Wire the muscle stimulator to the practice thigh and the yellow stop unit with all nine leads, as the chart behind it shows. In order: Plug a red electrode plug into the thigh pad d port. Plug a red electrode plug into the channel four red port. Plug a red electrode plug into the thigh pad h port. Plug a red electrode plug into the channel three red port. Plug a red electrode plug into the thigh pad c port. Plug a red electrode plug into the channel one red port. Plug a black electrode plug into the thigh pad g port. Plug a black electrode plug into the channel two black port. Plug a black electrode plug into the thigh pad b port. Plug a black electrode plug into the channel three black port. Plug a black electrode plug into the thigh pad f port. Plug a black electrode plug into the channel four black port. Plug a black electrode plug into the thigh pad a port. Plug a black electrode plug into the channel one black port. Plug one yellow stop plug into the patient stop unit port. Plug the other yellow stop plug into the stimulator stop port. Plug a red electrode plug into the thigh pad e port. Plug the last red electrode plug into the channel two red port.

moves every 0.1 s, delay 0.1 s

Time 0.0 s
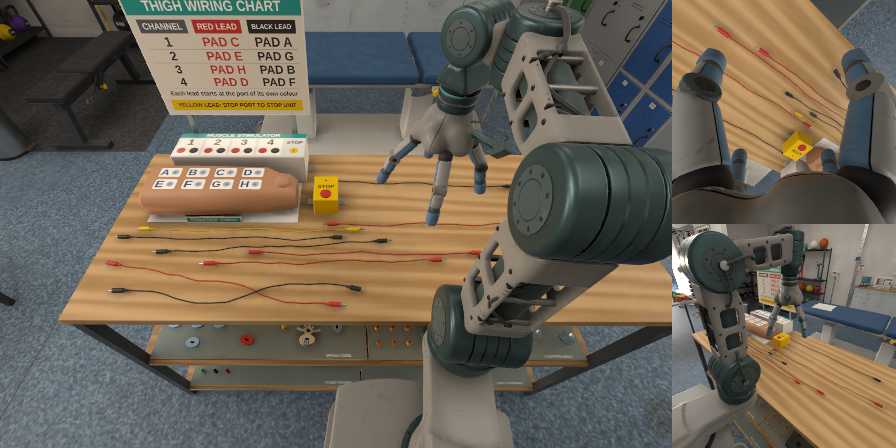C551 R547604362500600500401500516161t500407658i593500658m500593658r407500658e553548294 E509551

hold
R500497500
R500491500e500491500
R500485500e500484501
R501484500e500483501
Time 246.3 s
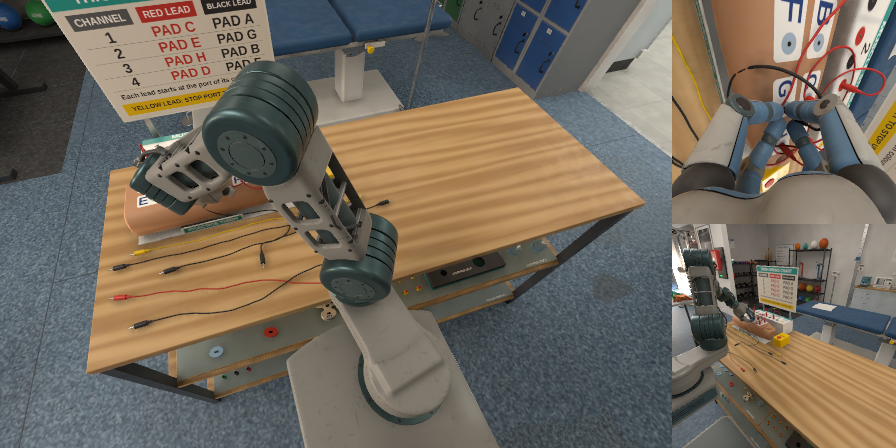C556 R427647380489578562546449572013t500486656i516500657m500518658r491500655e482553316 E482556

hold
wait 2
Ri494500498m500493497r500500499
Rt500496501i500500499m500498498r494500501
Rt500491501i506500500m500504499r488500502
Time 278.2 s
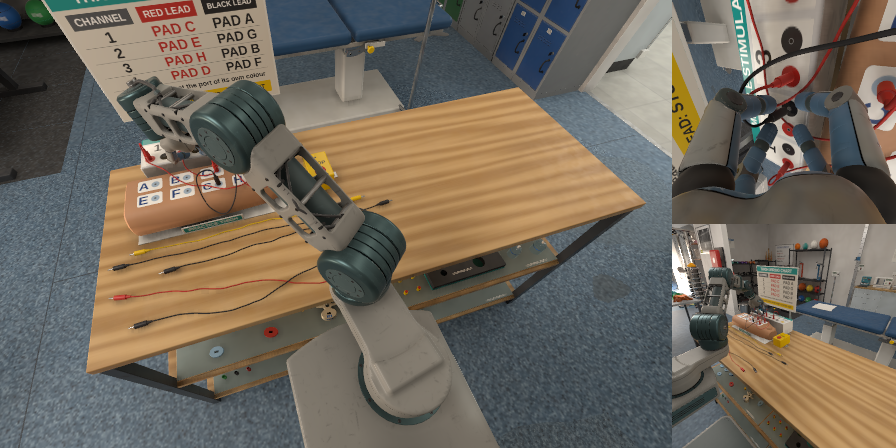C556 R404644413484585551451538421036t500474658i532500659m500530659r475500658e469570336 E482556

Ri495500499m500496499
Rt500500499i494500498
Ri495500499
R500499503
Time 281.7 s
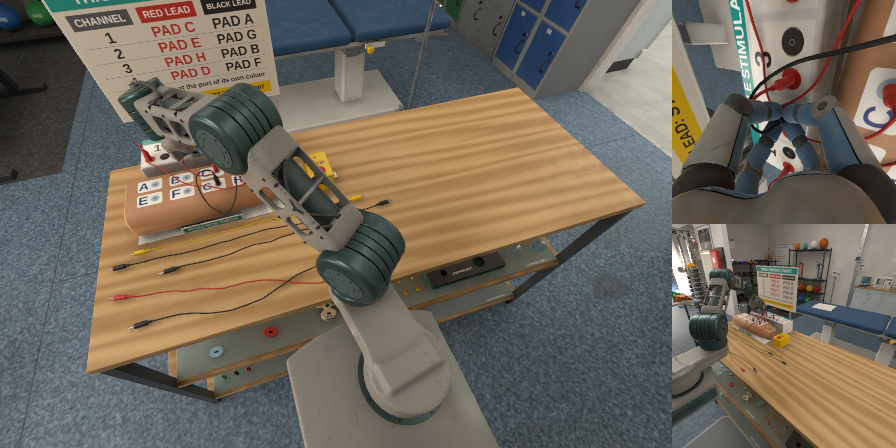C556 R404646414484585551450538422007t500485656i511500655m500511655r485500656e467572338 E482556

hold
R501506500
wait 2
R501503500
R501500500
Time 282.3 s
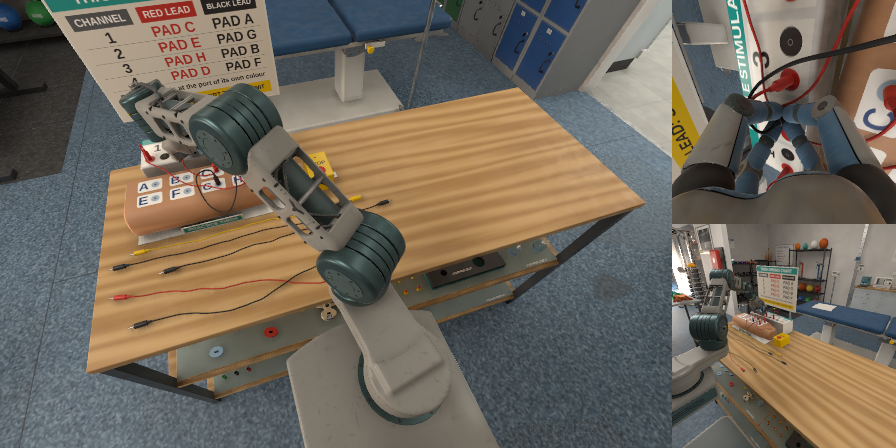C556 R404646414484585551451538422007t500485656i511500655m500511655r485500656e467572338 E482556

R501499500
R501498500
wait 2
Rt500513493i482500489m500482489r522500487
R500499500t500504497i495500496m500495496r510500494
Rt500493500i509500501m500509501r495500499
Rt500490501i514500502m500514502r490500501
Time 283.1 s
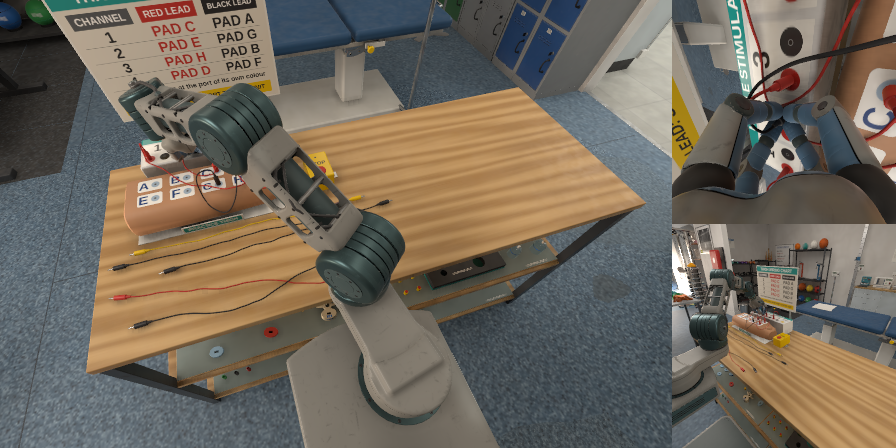C556 R404646414484585550451537421008t500485656i511500655m500512655r485500656e467572338 E482556

Rt500490502i515500503m500515503r489500501
Rt500492502i509500502m500509502
Rt500494502i506500502m500506502r497500501
Ri505500502
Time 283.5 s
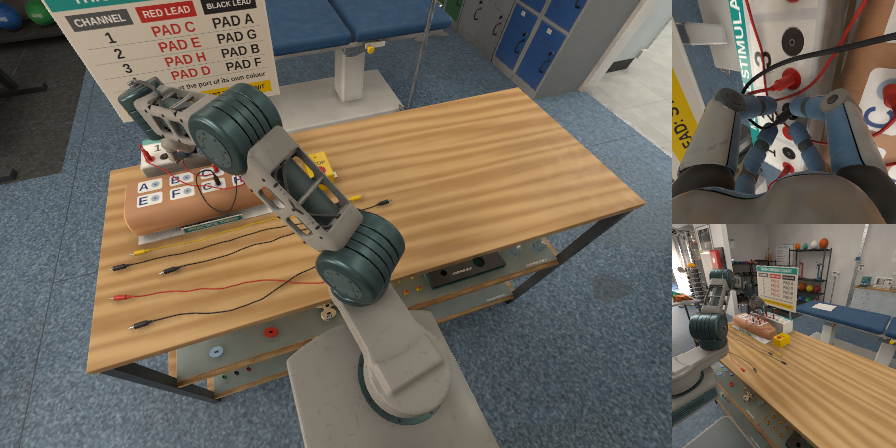C556 R404646414484585551451537422030t500475657i523500656m500523656r474500657e467572338 E482556

R501502499m500505502r501500500
Rt500499500i506500502r501500500
R501500498t500501500m500506502
R501498497i506500502
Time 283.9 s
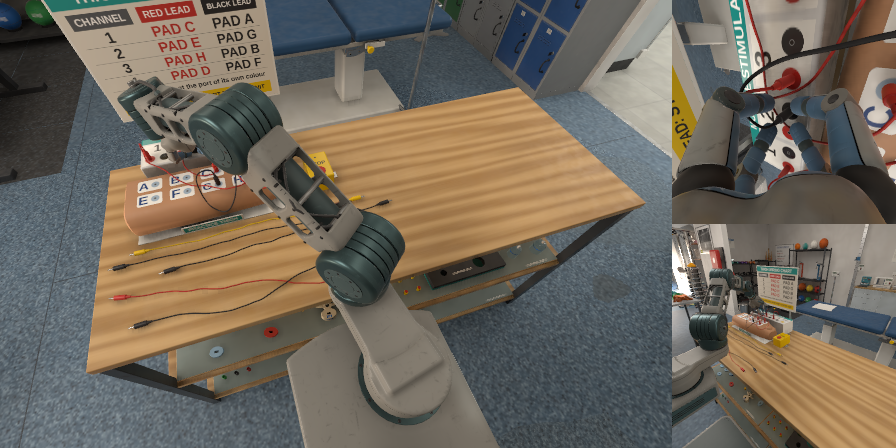C556 R404645414484585551451537422034t500472658i524500657m500524657r474500657e467572337 E482556

R501497497m500505502
Rt500501500
Ri499500500m500500501
Ri497500499m500498499
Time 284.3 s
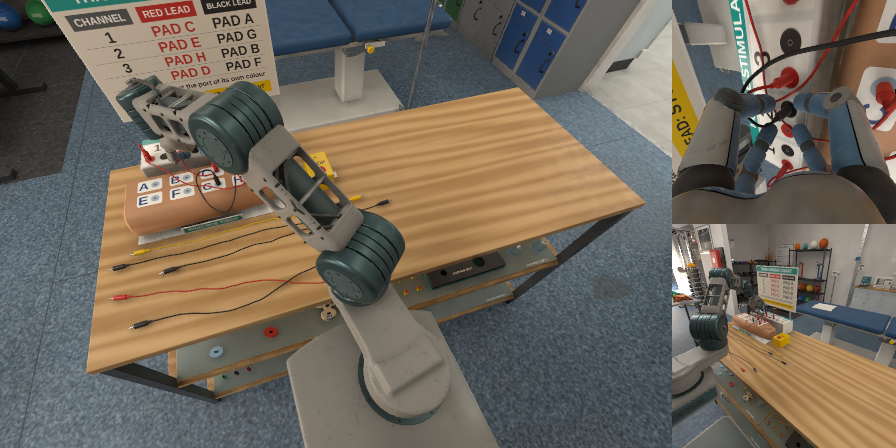C556 R404644413484585550451537421036t500473658i529500658m500529659r475500657e468571337 E482556

Rm500497499
R501491498t500499499i499500499m500499499r498500500
R502474495
R503459489500501501500t500499500
R504452485499502503500
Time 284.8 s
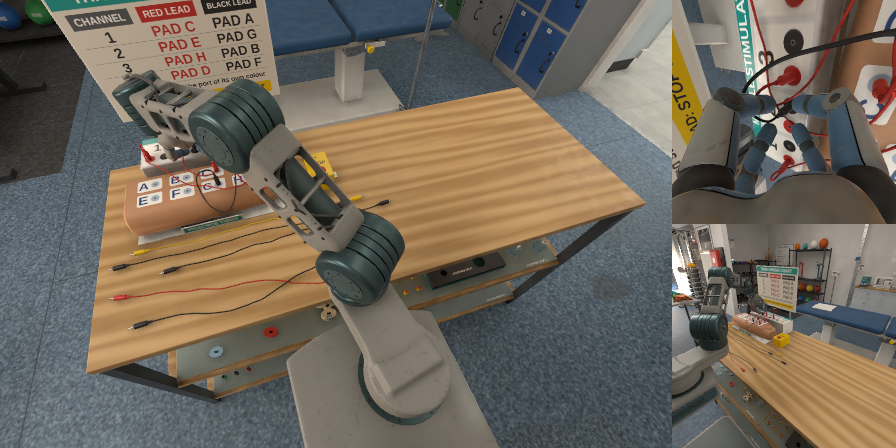C556 R405640411484585550451537421035t500473657i527500657m500527658r473500657e469569335 E482556

R505455480497504507500
R506462477496507511500
R507472476494508514500
R506482477493508515500
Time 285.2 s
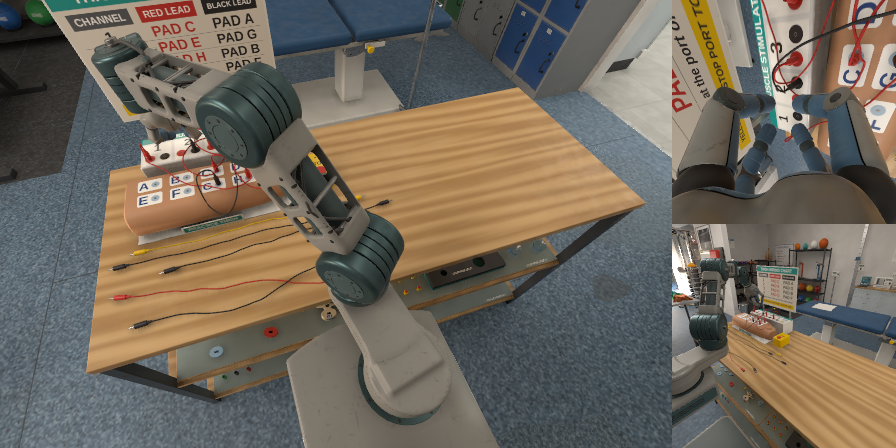C556 R407621403478584549442530424035t500473658i527500657m500527658r473500658e477560329 E482556

R505491478493509515500e532488495
R504496479492509515500
R505498480491509515500
R505500480490508514500
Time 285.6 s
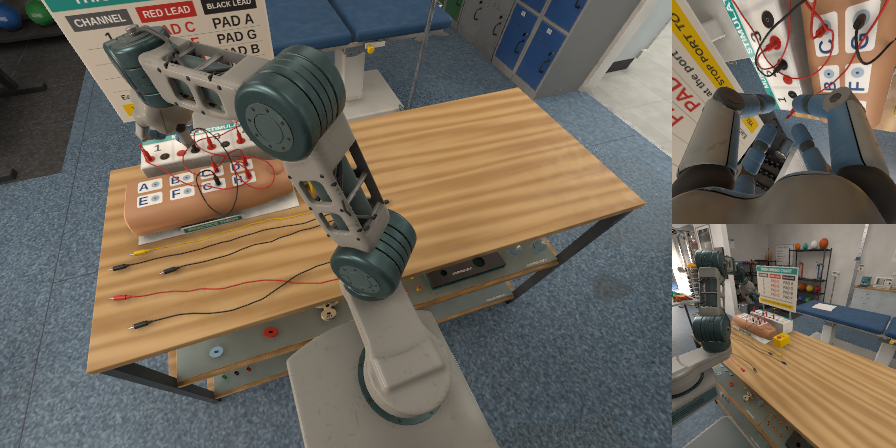C556 R408615394466583545428508431035t500473658i527500657m500527658r473500658e490554326 E482556

R505502479489508514500
R505503480489508513500
R505504480488507512500
R505505480487507511500
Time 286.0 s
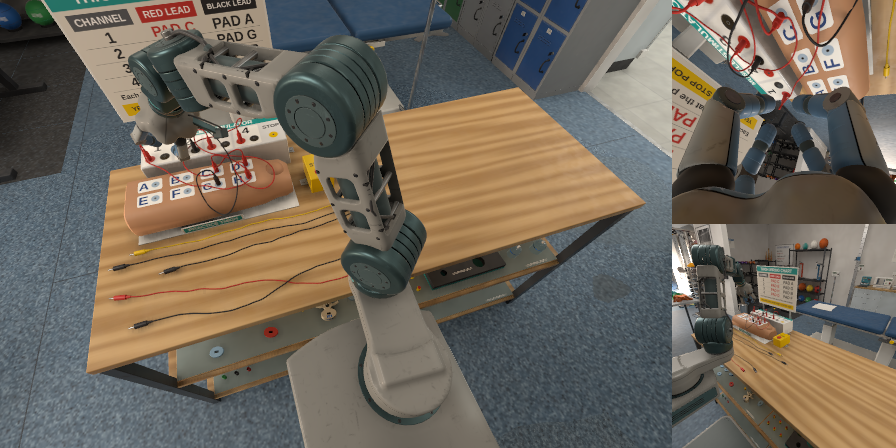C556 R410616385454580538421483441035t500473658i527500657m500527658r473500658e501550324 E482556

R506507481486507511500
R506507481485507510500
R506508481485507509500
R506509480485506509500
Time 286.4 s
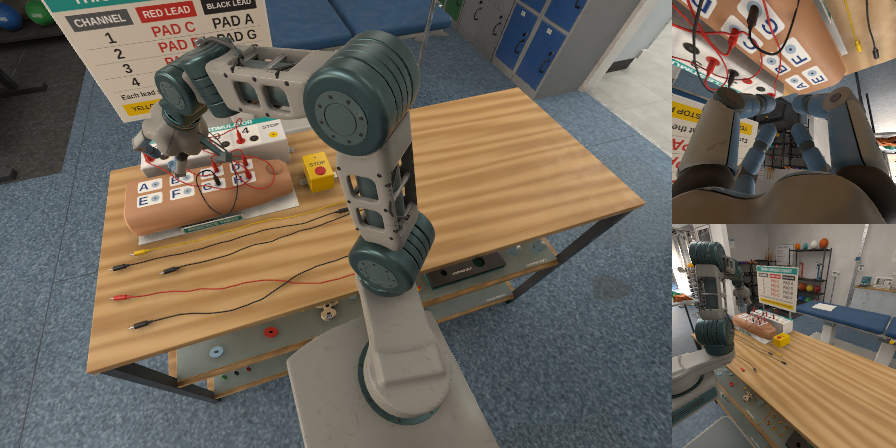C556 R412618376445578528420459456035t500473658i527500657m500527658r473500658e509549323 E482556

R506510480484506508500
R506510481483506507500
R506511481483505507500
R506512481483505506500
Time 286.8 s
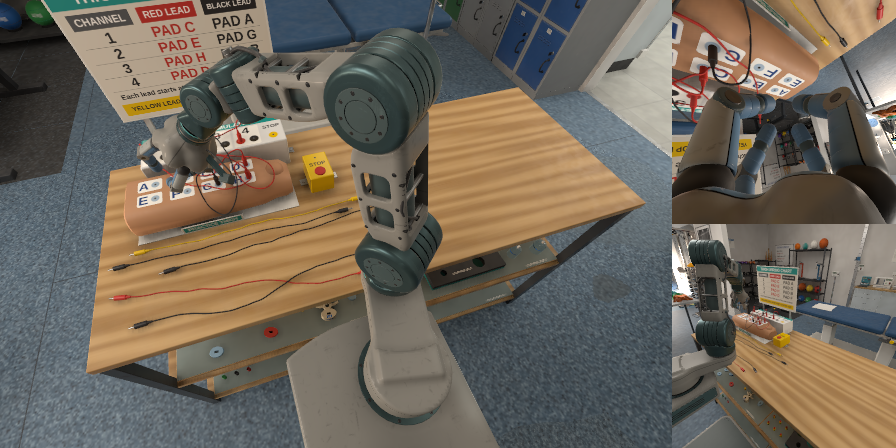C556 R414623366436576514423440479035t500473658i527500657m500527658r473500658e515548324 E482556

R506512481483505505500
R506514482483505505500
R506515482483505505500
R506516482482505504500
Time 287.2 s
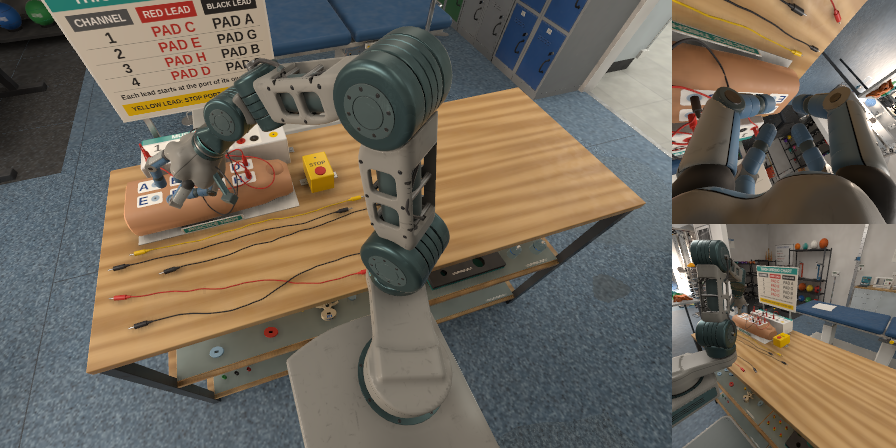C556 R417628358432573502427432498035t500473658i527500657m500527658r473500658e516549325 E482556

R504519482482505503500
R504522483482504503500
R503526484482504503500
R502530485482504502500
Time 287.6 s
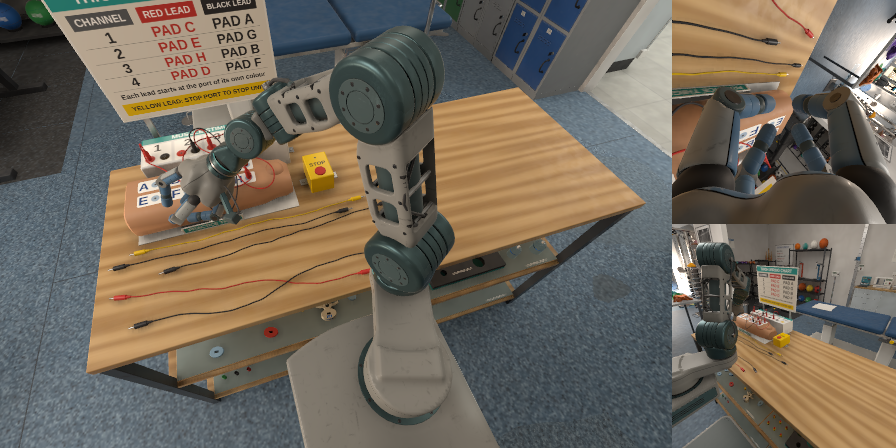C556 R419637349427567487432431525035t500473658i527500657m500527658r473500658e513551331 E482556

R500537487482503501500
R498544490483503500500
R497545494487502499500
R496539496491501499500
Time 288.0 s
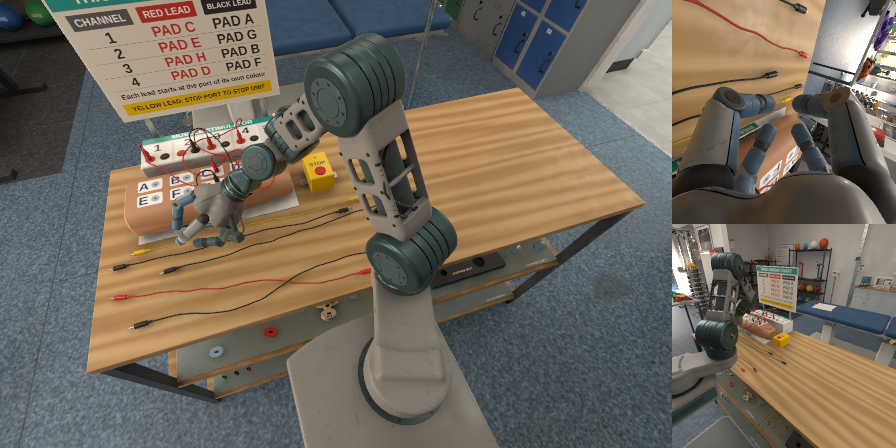C556 R418651344426562476434439544035t500473658i527500657m500527658r473500658e505558340 E482556

R497527498494501499500
R499512500
hold
hold
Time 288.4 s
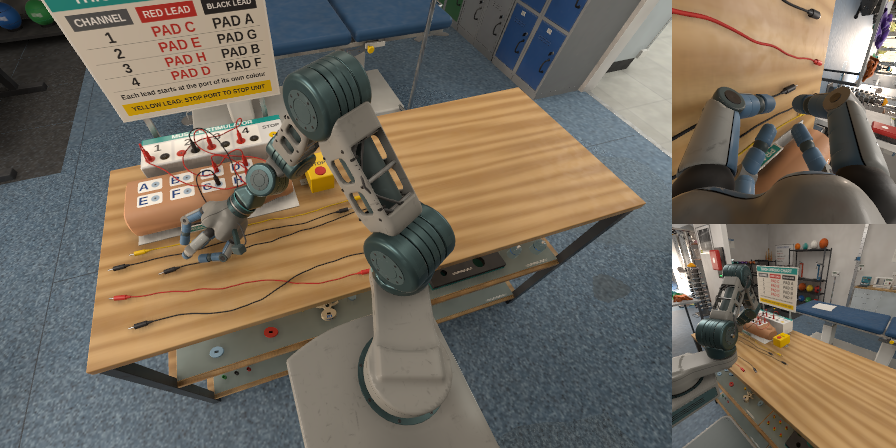C556 R417663343426561471434444551035t500473658i527500657m500527658r473500658e498566348 E482556

hold
R487501493
R474502486500499500500
R467504483
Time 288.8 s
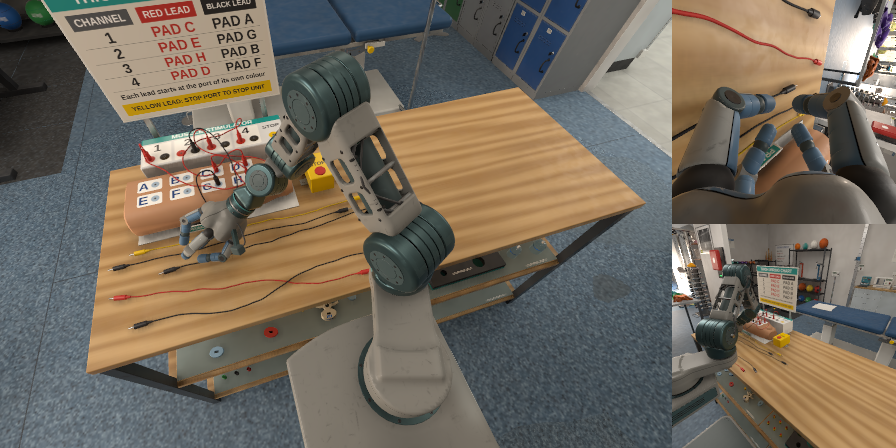C556 R415663342426560471435444551035t500473658i527500657m500527658r473500658e496566347 E482556

R469505485500500501500
R477507488
R484509491
R492509496
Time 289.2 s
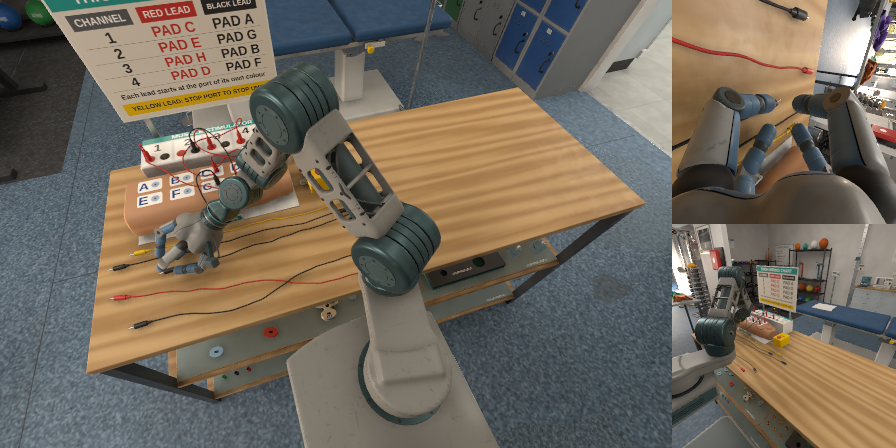C556 R403666336426560470434444550035t500473658i527500657m500527658r473500658e486569345 E482556

R498509499
R500507500
R500505500
R500506500
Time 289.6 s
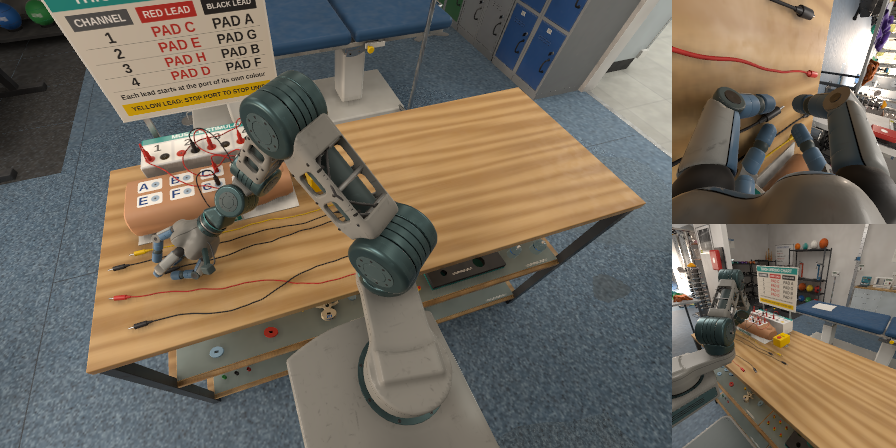C556 R400669334426560470434443550035t500473658i527500657m500527658r473500657e483572345 E482556

R500508500t500505500i496500500m500494500r504500500
R500509500
R500510500t500503501i496500500r502500501
Ri495500500m500495500r501500502
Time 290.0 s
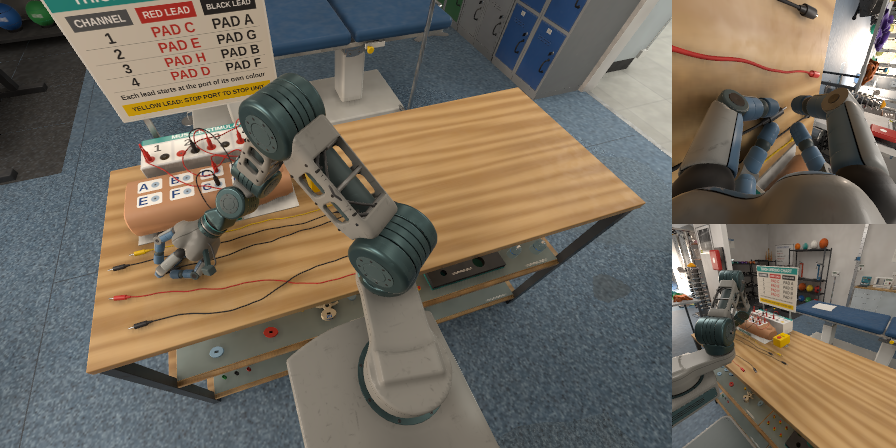C556 R400671335425559471435443550022t500481656i524500657m500522658r480500655e481573346 E482556

Rt500496502r500500502
Rt500498501i499500499m500498499r498500501
Rt500501500i496500498m500495497r501500499
hold
